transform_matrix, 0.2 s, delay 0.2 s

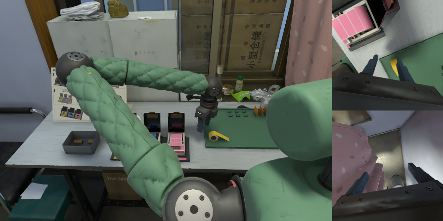R 755 -520 277, 0 0 -100, 0 -100 0, 110. L 593 171 97, 6 9 -99, 81 -59 -1, 52. Base. Camera -219 263 726, 83 8 -56, 6 -100 -4
right matrix: 1.000 0.000 -0.002 0.755 0.000 -1.000 0.001 -0.520 -0.002 -0.001 -1.000 0.277; gripper: 0.110
left matrix: 0.589 0.806 0.057 0.593 0.801 -0.592 0.089 0.171 0.105 -0.006 -0.994 0.097; gripper: 0.052
base: 0.000 0.000 0.000

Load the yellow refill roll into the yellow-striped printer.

right matrix: 1.000 0.000 -0.002 0.755 0.000 -1.000 0.002 -0.520 -0.002 -0.002 -1.000 0.277
left matrix: 0.204 0.978 0.053 0.602 0.945 -0.211 0.250 0.119 0.255 -0.001 -0.967 0.091; gripper: 0.047
